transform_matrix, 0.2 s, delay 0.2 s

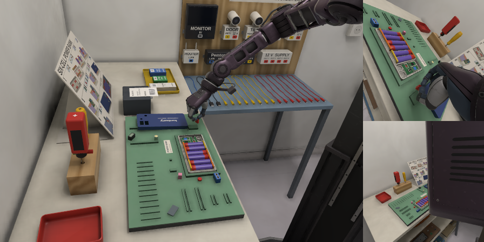R 194 -494 65, -1 -1 -100, 100 -7 -1, 0, tips 15 30 90, 16 45 92, 6 37 54, -8 35 49, -18 35 44. Base. Camera 778 101 603, -55 -63 -55, -78 62 7
matrix: 0.071 0.997 -0.014 0.194 0.997 -0.071 -0.006 -0.494 -0.007 -0.013 -1.000 0.065; gripper: 0.000; thumb: 0.015 0.030 0.090; index: 0.016 0.045 0.092; middle: 0.006 0.037 0.054; ring: -0.008 0.035 0.049; little: -0.018 0.035 0.044
base: 0.000 0.000 0.000

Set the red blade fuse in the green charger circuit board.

matrix: 0.390 0.921 0.002 0.238 0.921 -0.390 0.002 -0.451 0.003 0.001 -1.000 0.062; thumb: 0.016 0.035 0.088; index: 0.017 0.041 0.089; ring: -0.008 0.035 0.048
